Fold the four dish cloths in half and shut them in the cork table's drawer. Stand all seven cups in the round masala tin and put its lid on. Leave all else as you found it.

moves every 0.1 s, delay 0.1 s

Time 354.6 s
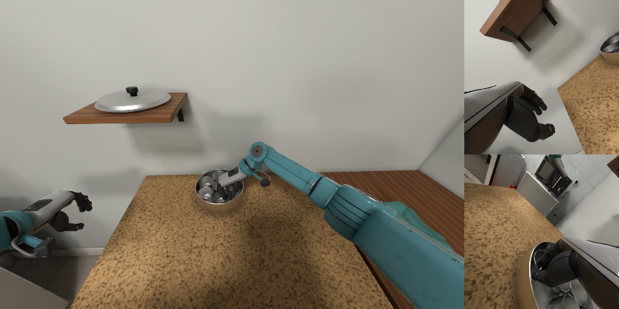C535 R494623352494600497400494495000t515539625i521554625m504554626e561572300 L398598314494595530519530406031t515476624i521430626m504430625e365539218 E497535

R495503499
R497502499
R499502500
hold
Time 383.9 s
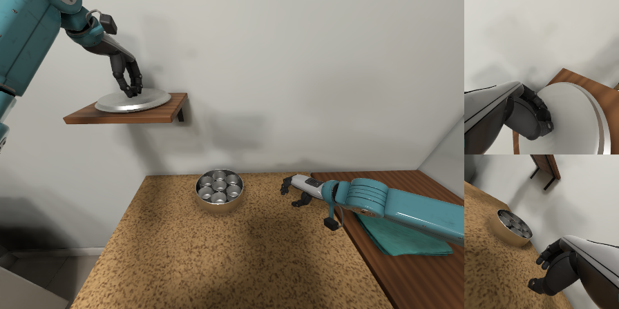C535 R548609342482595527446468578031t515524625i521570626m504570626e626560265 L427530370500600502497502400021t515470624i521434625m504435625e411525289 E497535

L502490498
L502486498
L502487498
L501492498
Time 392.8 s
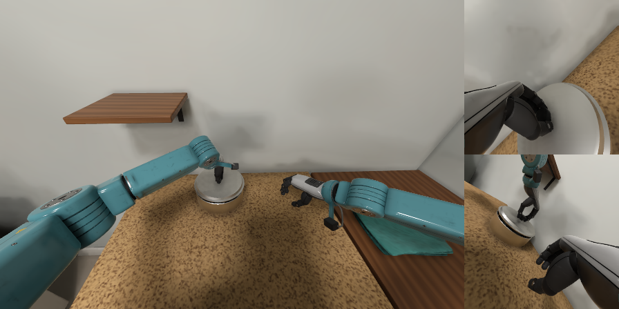C535 R548609342482595527446468578031t515524625i521570626m504570626e626559266 L486611367503600500497500400020t515470624i521434625m504436625e429567293 E497535

L499504500
L499504500
L500503500
L500503500
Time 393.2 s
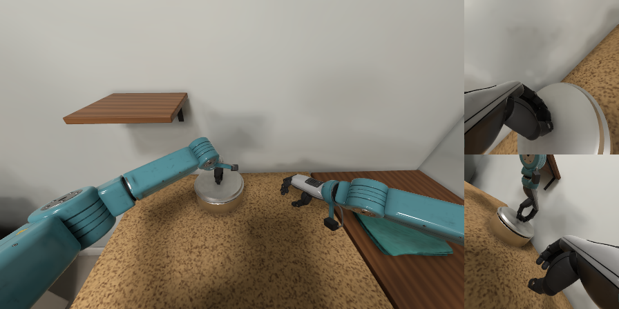C535 R548609342482595527446468578031t515524625i521570626m504570626e626559266 L485612367503600500497500400020t515470624i521434625m504436625e429567293 E497535

L500504500
L500504500
L500503500
hold
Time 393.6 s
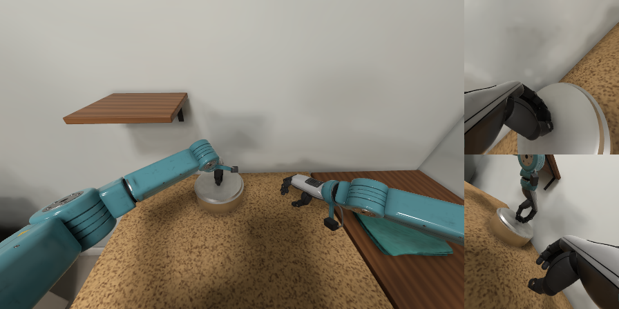C535 R548609342482595527446468578031t515524625i521570626m504570626e626559266 L485614367503600500497500400020t515470624i521434625m504436625e429568292 E497535

L500500500
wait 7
L500501500
L500502500t502478492i499515495m500504500
L500503500
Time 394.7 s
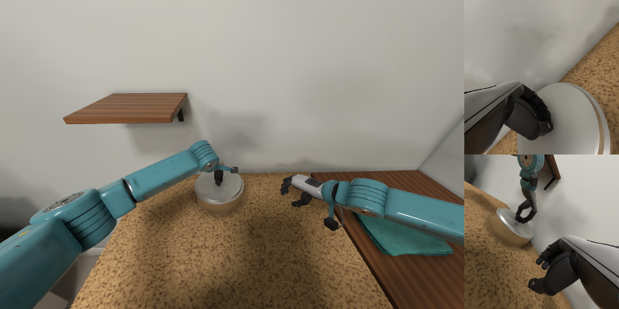C535 R548609342482595527446468578031t515524625i521570626m504570626e626559266 L485615367503600500497500400020t515470624i521434625m504436625e429568292 E497535

L500504500
L500505500
L500506499
L500507499
hold
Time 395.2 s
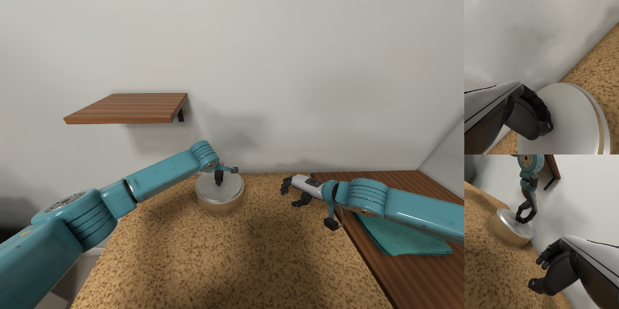C535 R548609342482595527446468577031t515524625i521570626m504570626e626560266 L486615367503600500497501400020t515470624i520434625m504437625e429569293 E497535

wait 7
L498508500
L497509500
L497510499
L497512499
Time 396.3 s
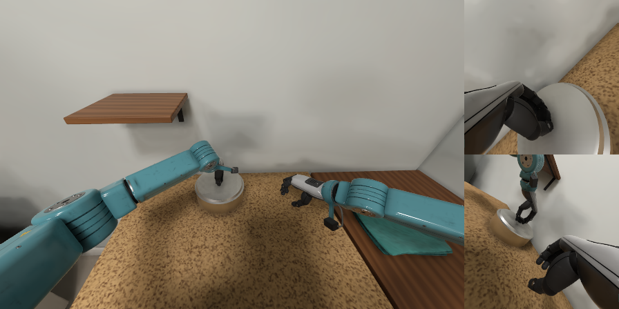C535 R548609342482595527446468577031t515524625i521570626m504570626e626560266 L486615368504600501496501400020t515470624i520434625m504437625e429569293 E497535

L497513499
L497514499t502479493m501506497
L496516499
L496517499
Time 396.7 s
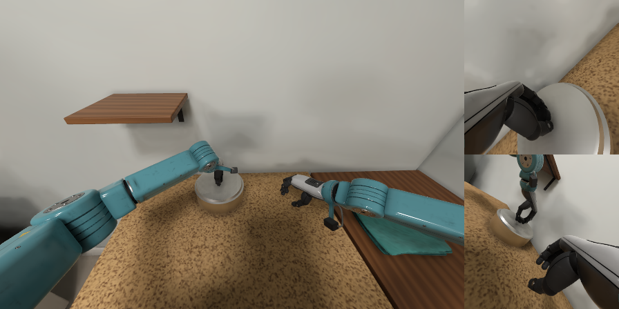C535 R548609342482595527446468577031t515524625i521570626m504570626e626560266 L485615368504600501496501400020t515470624i521434625m504437625e429569293 E497535

hold
hold
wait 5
L497518498
L497520497
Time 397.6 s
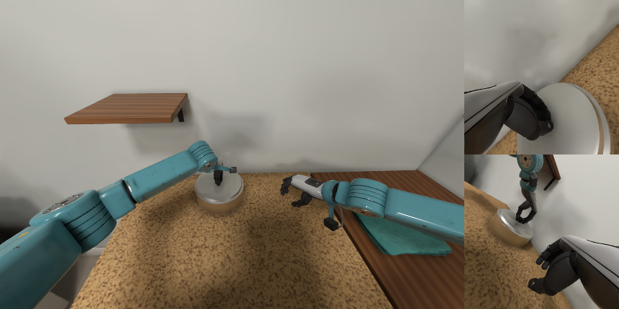C535 R548609342482595527446468577031t515524625i521570626m504570626e626560266 L485615368505600501496501400020t516470623i521434625m504436624e429569293 E497535

L497521497
L497523497
L497524497
L497525497
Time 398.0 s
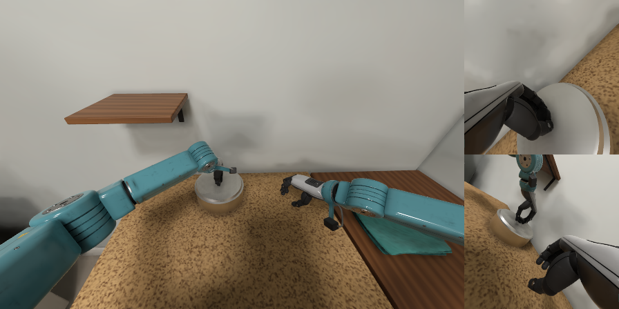C535 R548609342482595527446467577031t515524625i521570626m504570626e626560266 L485615368505600501496501400020t516469623i521434625m504436624e428569293 E497535

L496527497
L496528497
hold
L496528497
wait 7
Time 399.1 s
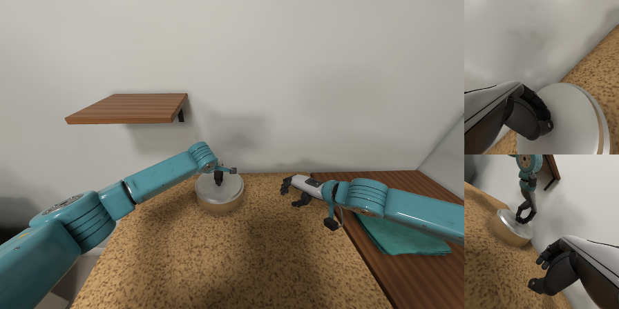C535 R548609342482595527446467577031t515524625i521570626m504570626e626560267 L485615368505600501496502400020t516469623i521433625m504436624e428570293 E497535

L496526497
L497523498
L497520498
L498517498
L498514499
L499511499e500500500
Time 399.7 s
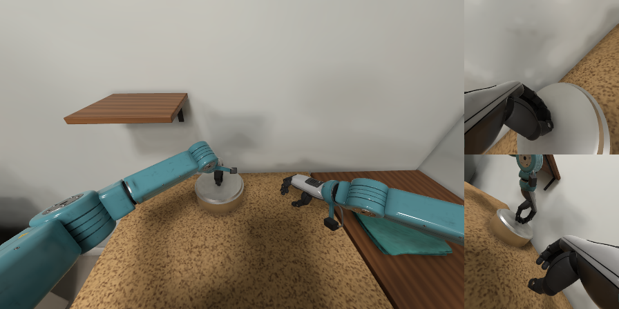C535 R548609342482595527446468577031t515524625i521570626m504570626e626559266 L485615367505600501497501400020t516469623i521433625m504436624e428569293 E497535

L499509499
L500506499
L500503500
L500500500
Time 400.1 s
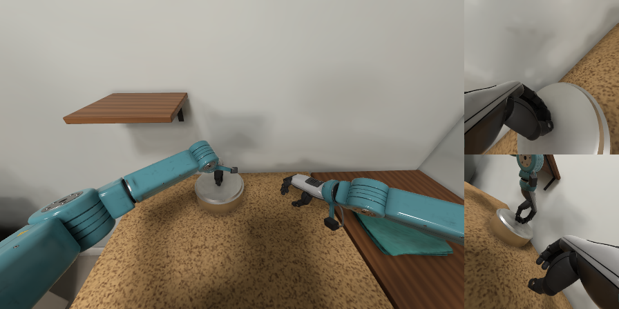C535 R548609342482595527446468577031t515524625i521570626m504570626e626559266 L486615367504600500497500400020t516470623i521434625m504436624e428568293 E497535

L500499500
L500498500
L500498500
L501498500
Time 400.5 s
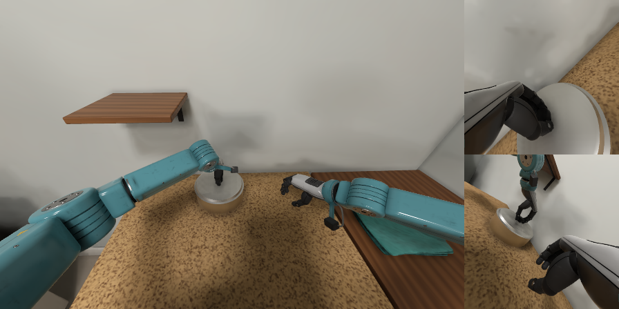C535 R548609342482595527446468577031t515524625i521570626m504570626e626559265 L485614367503600500497500400020t516470624i521434625m504436624e429568293 E497535

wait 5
L500501500
hold
hold
hold
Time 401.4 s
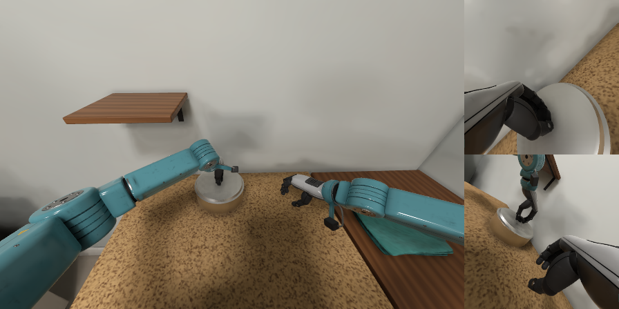C535 R548609342482595527446468578031t515524625i521570626m504570626e626559265 L486614367503600500497500400020t516470624i521434625m504436624e429568293 E497535

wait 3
Lt502479493i500514496m500506498
hold
L499501500
L499502500
L500502500
